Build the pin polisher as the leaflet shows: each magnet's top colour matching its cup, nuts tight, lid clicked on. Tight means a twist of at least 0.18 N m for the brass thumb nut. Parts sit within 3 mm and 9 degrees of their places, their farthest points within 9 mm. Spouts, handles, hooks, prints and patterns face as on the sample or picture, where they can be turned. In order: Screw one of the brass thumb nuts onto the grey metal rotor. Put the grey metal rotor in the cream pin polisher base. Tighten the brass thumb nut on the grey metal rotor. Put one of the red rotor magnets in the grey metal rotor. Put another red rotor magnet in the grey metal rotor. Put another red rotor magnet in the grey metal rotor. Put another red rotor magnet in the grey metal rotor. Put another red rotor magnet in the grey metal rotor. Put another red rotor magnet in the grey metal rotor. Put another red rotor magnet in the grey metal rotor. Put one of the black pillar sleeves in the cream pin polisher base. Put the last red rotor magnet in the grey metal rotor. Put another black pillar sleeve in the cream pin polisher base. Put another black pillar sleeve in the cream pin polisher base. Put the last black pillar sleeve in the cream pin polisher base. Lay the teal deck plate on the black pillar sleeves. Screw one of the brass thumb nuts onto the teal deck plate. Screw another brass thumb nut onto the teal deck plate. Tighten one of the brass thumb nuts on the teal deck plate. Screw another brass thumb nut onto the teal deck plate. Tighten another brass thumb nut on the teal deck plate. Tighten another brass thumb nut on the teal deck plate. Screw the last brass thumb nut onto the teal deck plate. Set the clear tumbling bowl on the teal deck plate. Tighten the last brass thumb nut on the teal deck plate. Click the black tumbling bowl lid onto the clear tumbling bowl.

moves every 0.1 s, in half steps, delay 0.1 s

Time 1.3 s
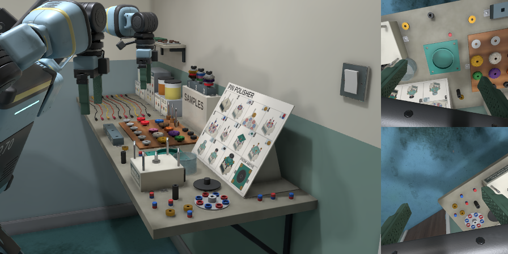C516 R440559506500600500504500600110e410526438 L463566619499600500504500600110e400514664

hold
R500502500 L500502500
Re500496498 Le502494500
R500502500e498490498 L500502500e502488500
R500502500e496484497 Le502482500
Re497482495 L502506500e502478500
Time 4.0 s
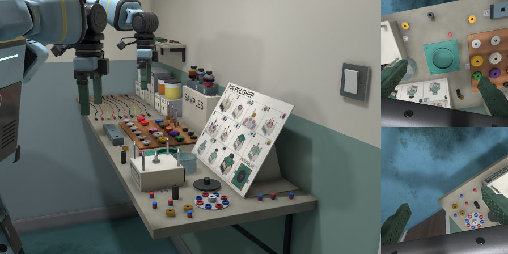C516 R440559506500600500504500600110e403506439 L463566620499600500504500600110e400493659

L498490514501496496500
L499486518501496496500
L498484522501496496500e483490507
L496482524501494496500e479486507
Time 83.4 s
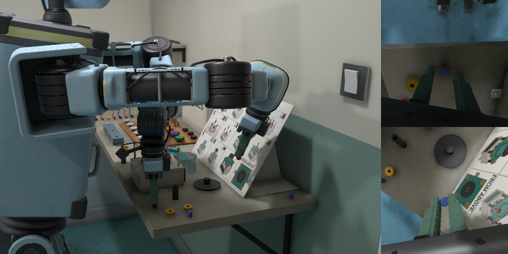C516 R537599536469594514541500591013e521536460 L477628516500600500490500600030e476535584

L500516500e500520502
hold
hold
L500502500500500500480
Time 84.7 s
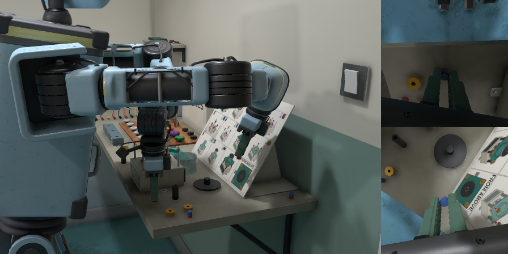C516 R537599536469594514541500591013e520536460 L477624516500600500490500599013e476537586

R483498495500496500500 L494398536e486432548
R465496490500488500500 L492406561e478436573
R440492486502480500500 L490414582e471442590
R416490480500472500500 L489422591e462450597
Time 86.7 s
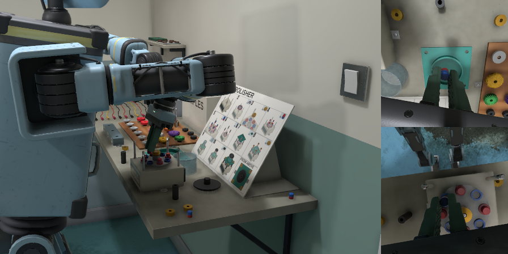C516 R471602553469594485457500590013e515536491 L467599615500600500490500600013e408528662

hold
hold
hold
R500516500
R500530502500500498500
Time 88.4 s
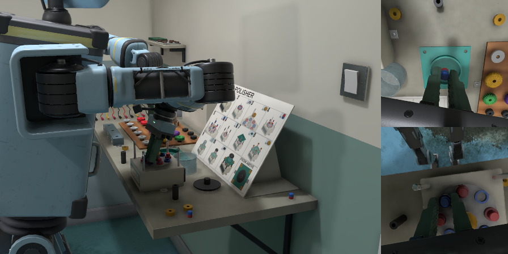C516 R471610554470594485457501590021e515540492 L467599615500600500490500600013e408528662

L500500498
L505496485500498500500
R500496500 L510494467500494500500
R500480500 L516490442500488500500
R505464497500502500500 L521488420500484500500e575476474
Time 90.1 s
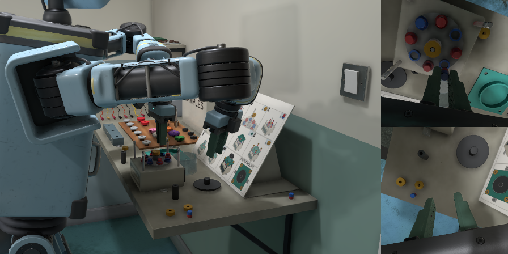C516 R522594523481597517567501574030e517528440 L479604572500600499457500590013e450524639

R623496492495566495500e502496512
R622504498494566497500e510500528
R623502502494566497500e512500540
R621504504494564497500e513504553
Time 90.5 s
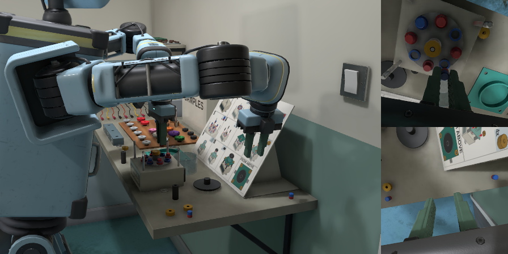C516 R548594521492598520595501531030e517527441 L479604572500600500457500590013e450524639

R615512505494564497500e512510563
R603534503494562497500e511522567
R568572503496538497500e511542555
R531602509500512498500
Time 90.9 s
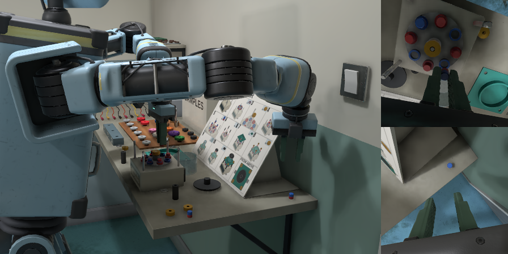C516 R572598521502598518599500486030e519530454 L479604572500600500457500590013e450524639

R512608524511500498500
R508594540521498495500
R504568539523500496500
R503544531519500495500
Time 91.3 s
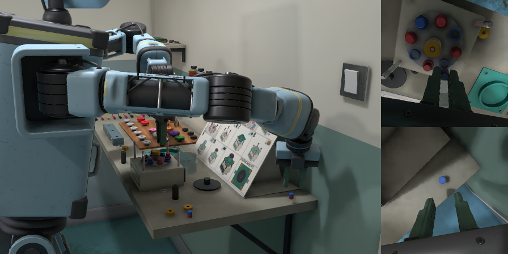C516 R575619527504596527599500484030e520544460 L479604572500600500457500590013e450524639

R501520520
R499508508504500499500
hold
hold
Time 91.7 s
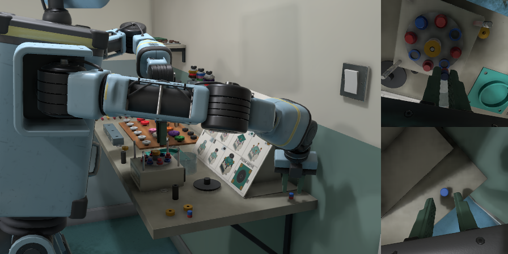C516 R576623530506594534599500483030e520549460 L479604572500600500457500590013e450524639

R503508509 L502516500
R505518517 L502532500
R503522517500498502500 L500534500
R502518511 L500524500
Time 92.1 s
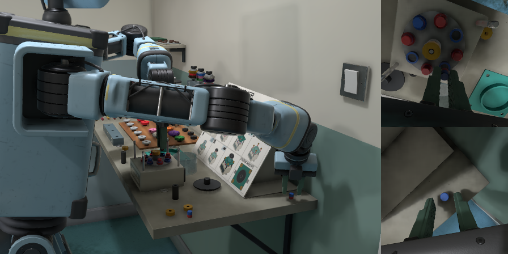C516 R577626533506594534599500484030e520550463 L479609572499600500457500590013e451526639

R501510504 L500518500
L500516500
R500502500 L500512500502500500500
hold
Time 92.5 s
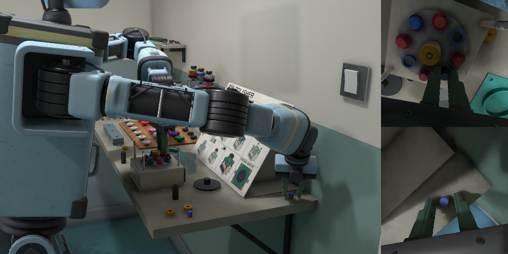C516 R577627533505594534599500484030e519552465 L479612572500600500457500590013e452529639

hold
R500500500500500500480
hold
hold
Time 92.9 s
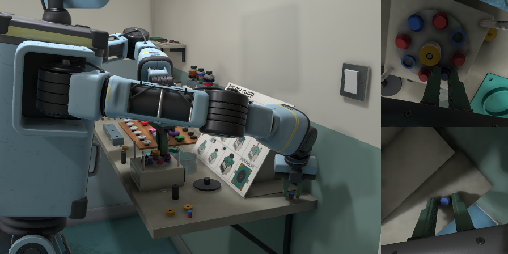C516 R577628534505594534599501484017e519553466 L479612572500600500457500590013e452529638

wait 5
L500500500
hold
hold
hold
R499482494 L500502500500500500510
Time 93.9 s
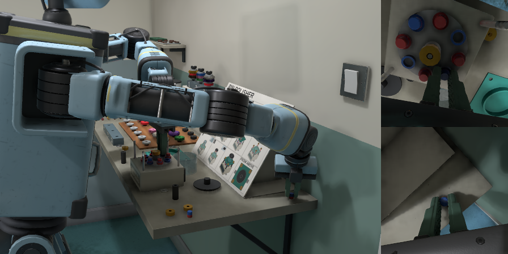C516 R577628534505594534599500484013e519552465 L479612572500600500457499590013e452529638

R499460484496500499500 L500502500500500500508
R496436461484500501500
R490420448473500506500 L500496500
R493402456477500504500 L500480500
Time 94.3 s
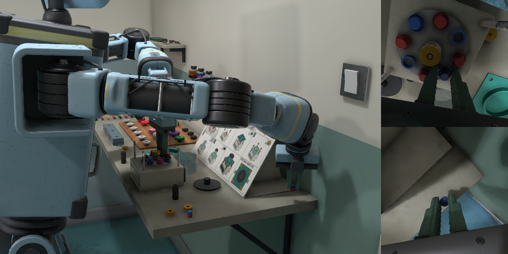C516 R576617528504596526599500484013e520546461 L479612571500600500457499590021e452530638

R496390477486500502500 L497458504500502500500
R493384493 L495434519501512496500
R483388505498498502500 L489422541504520490500
R450418522502482502500 L475440575504524488500e418466555
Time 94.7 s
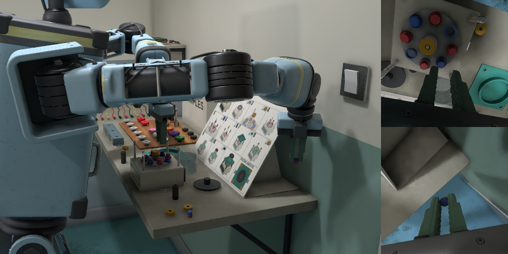C516 R574594523504598517599499484013e520532458 L479601575502600501462500593021e449525641

R415452538504464501500e492464474 L466468604504524488514e389488573
R395480545506456501500e494476475 L462490617504524488500e367510577
R389492548506456501500 L462496619504524488500e357522565
R389500548506456501500 L468500620504524488500
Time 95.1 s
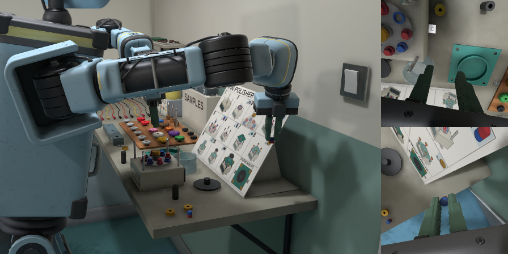C516 R555584531498598520599500510013e519524453 L471595597511599502480500598035e426521655

R389498548508456503500 L478502620502526488500
R387500548506456503500 L503508618502530488500
R387500548506456503500 L534514611502532486500
R389500546505456505500 L567520594501530484500
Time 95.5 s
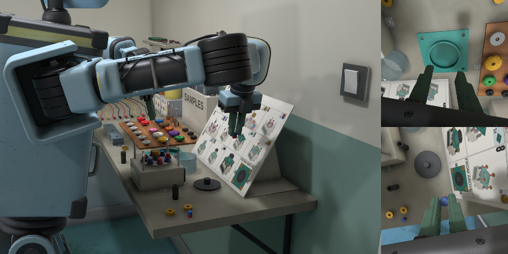C516 R530584541491597522591499542013e518523453 L469596622521598499501500600035e395530664

R389500544505458505500e502498535 L593522574500530486500e529500499
R389500544505458505500e501496543 L610522559500528488500e565490497
R389502544505458505500 L618522548498526488500e580494493
R389514544503458505500 L619526542498526488500e587504488
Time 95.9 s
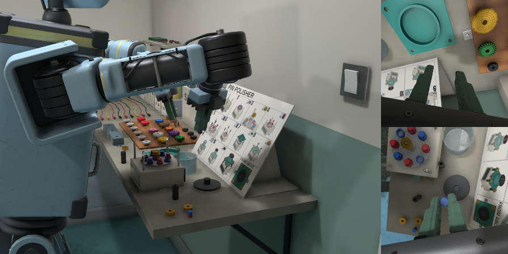C516 R506584551481596521572500569013e519523461 L490601638530595493522501598035e398532664

R396526541503454505500 L617528540498524488500e588514484
R420552529505450507500 L604540536498522488500e582526481
R449574516503450507500 L583556528498518489500e572536480
R477566506503466505500 L551552513
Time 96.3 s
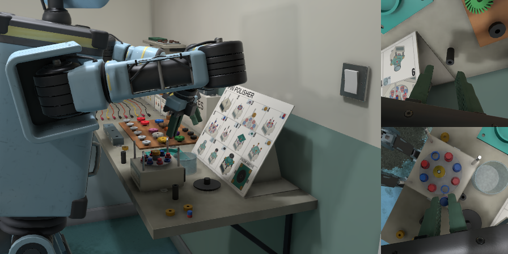C516 R486593558470594514543500590013e519528474 L512609647536592485539500592035e417535661

R492548501502484502500 L522544500
R498524498 L505528495
hold
R500500500
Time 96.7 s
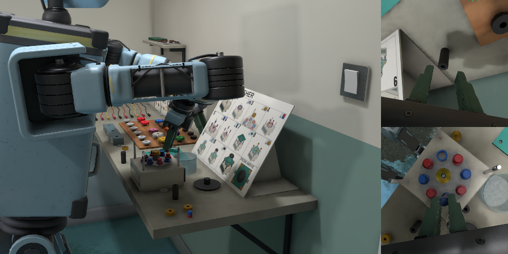C516 R484602559468594511532500595013e519535478 L517617648537591484541500591035e423540658

hold
hold
hold
R500516500 L503510496500502500500
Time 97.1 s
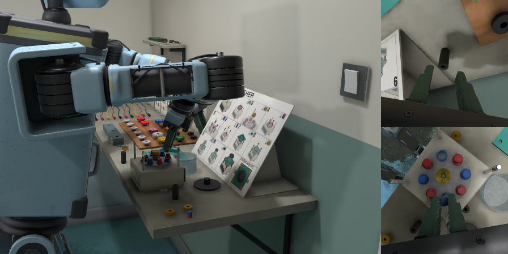C516 R484602559468594511533500595013e519535478 L517617648537591484541500591035e423540658

R500532502498500500500 L507522495
R500532502 L509534493
R502524502 L511534494
R502520500500500498500 L509528495
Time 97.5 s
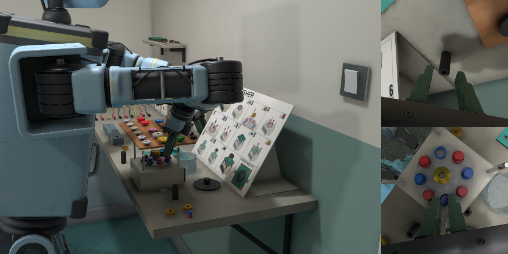C516 R484607559468594510533501595013e519538480 L518622647537591483542500591035e426542657

R500518500 L507518495
L504510499
L502504500
hold
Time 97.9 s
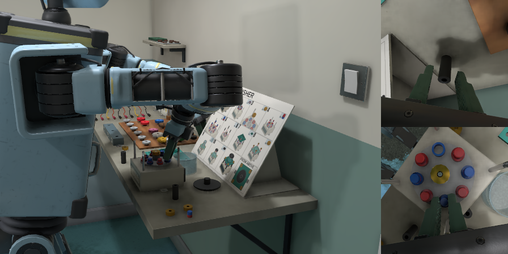C516 R484610559468594511532500595013e519540480 L519626646537591483541500591035e428545656

R500502498 L500498498500500500479
hold
L500500500
hold
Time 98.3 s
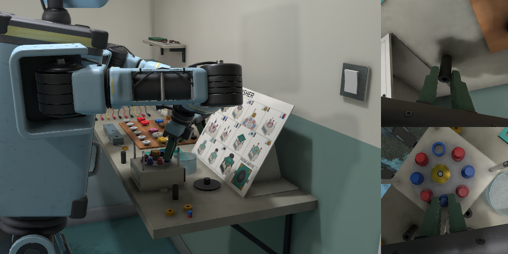C516 R484610559468594511533500595013e519540480 L520626646537591483541500591017e428545656

hold
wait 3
R500500500500500500508 L493488503
L489470506
L487444508e478468512
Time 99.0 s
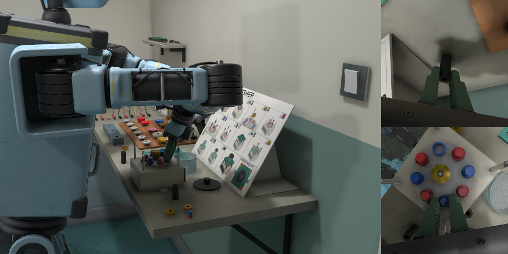C516 R484610559468594511533500595021e519540480 L519625646537591483542500591017e427545657

R500496502 L483428505e471460513
R500482500 L467422501e457462517
R500462500500502500500 L452422496e442466519
R497444491499514496500 L440438496e432474517
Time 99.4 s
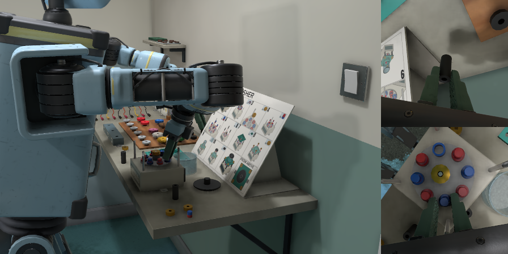C516 R484609559468594511532500595021e519539480 L515611647537591484541499591017e420537660

R493432479497528491500 L438456496e433484515
R485446447493540491500 L450472496
R476474413491546490509e499440431 L466484496498500502500
R479492395492550488500 L486488498
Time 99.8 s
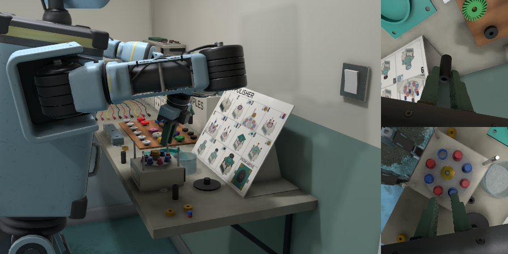C516 R482597553475596513550501587021e519529473 L502600647537591484541500591017e406533663

R490508391490554488500
R513528397486558489500
R538540405485558491500e493496432
R559550416485554493500
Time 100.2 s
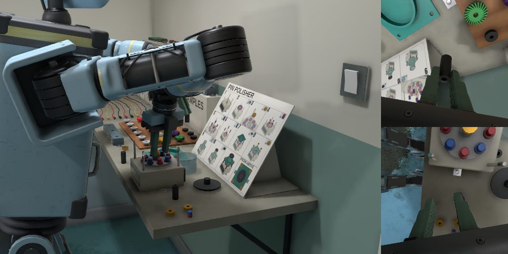C516 R481598530490599513580500560030e518520456 L500599646537591483541500591017e404533663

R571556429485550493500
R573554439487544494500
R567550448487538496500
R551538464490530498500e497512481
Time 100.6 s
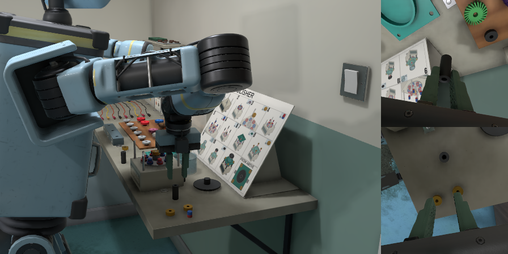C516 R495610514498600505597500526030e517525443 L500599646537591483541500591017e404533663

R532524477494520499500
R516510488
R505504497498502500500
hold
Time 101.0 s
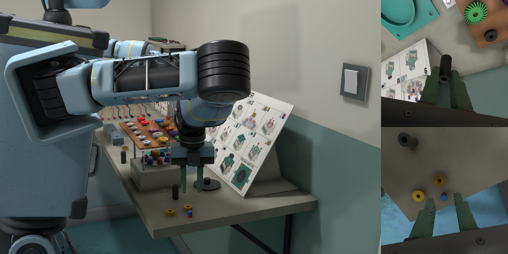C516 R503615508500600501600500510030e516527440 L500599646537591483541500591017e404533663

hold
hold
B500500501
B496496510
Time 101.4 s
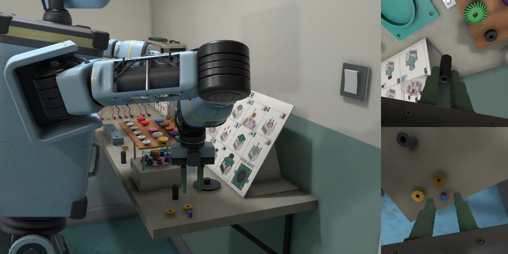C516 R503616508500600500600500510030e516527440 L500599646537591483541500591017e404533663

B489489527
B482481544
B477476556
B475474561
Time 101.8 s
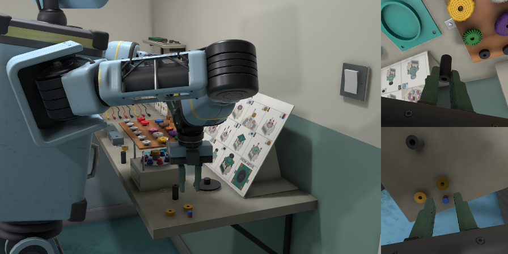C516 R501616510500600500598500519030e520527443 L485599648538591486532501595017e392533657

R500500498 B477475558
B482480548
B488487532
B495495513
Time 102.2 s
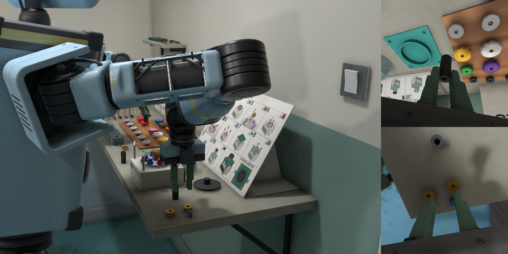C516 R497615511500600500594500535030e526527449 L458598644540591493517500599017e363533638

hold
hold
hold
hold
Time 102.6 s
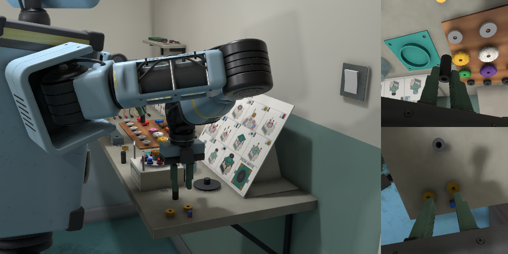C516 R497615512500600500593500536030e527527449 L457599645540591493516500599017e360533635

hold
hold
hold
R508496487
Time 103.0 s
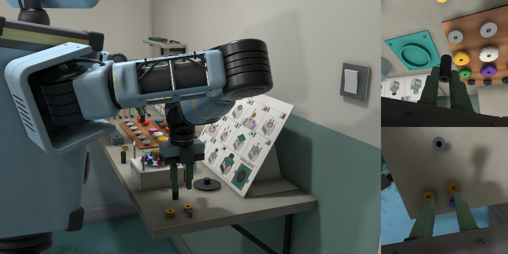C516 R497615512500600500593500536030e527527449 L457599644540591493516500599017e360533635

R517496472
R523514461
R523534461e500538451
R514538476e501544470
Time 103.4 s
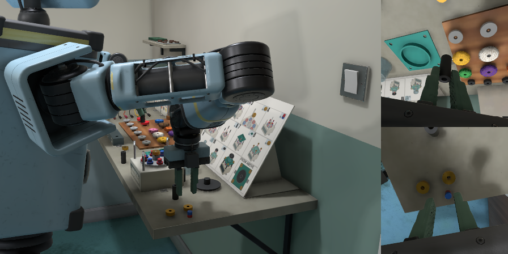C516 R500617506500600500593500536030e527527443 L457599644540591493516500599017e360533635

R506534491
R500520500
hold
hold
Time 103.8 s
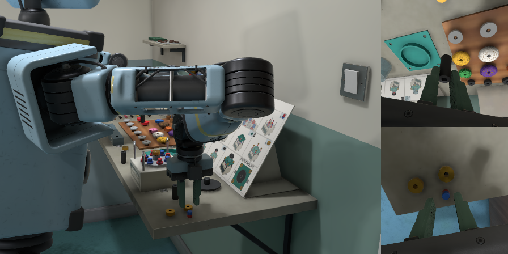C516 R502623504500600500593500536030e527534439 L457599644540591493516500599017e360533635

hold
R502514498
R504528499
R502530498
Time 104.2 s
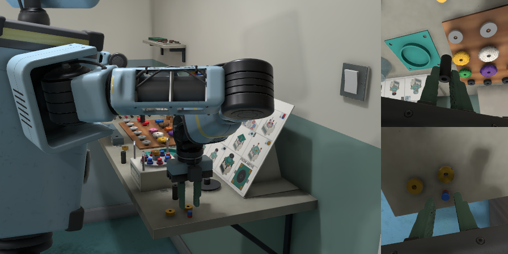C516 R502625503500600500593500536030e527535439 L457599644540591493516500599017e360533635

R500524500
hold
R500504500
hold
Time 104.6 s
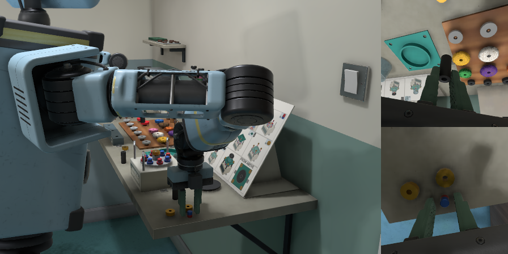C516 R502629504500600500593500536030e528538440 L457599644540591493516500599017e360533635

R500500500500502500481
hold
hold
hold
hold
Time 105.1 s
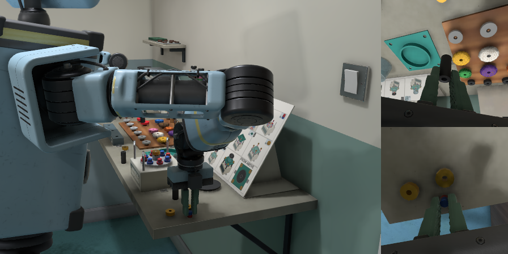C516 R502629504500600500594500535013e528538440 L457599644540591493516500599017e360533635

hold
R500482500
R500460500
R499432504e496458487
R494414511500498500500e495448495
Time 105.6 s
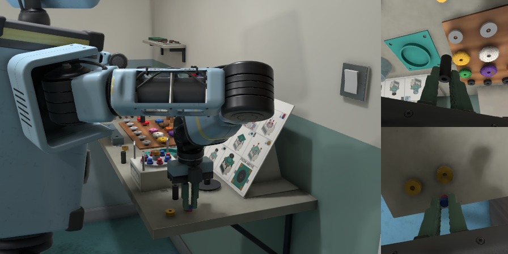C516 R502623504500600500594500535013e527536439 L457599644540591493516500599017e360533635

R477420543500486500500
R459440574500476500500
R450454591500472500500
R448460595500470500500e492472610
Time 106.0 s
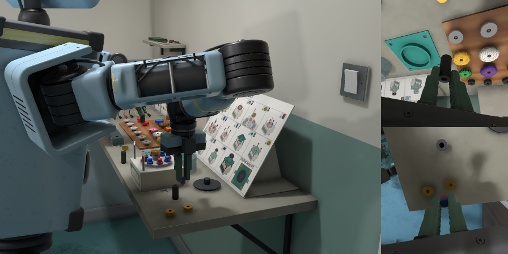C516 R496607515500600500589500546013e527526446 L457599644540591493516500599017e360533635

R446460594500470500500e482474610
R446460594500470500500e476480606
R445464596500472500500e471486601
R445474596500472500500e465494600
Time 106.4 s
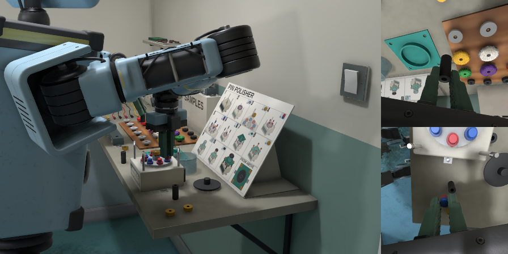C516 R484599535500600500576500565013e524521470 L457599644540591493516500599017e360533635

R445482598502470500500e458500596
R445496598502470502500e454512596
R448512591502470500500
R456526580500472500500
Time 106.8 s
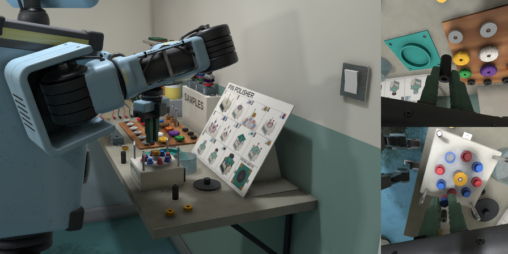C516 R472596557500600500560500580013e515521492 L457599644540591493516500599017e360533635

R471530554500480500500
R485530528502490500500
R496520510
hold
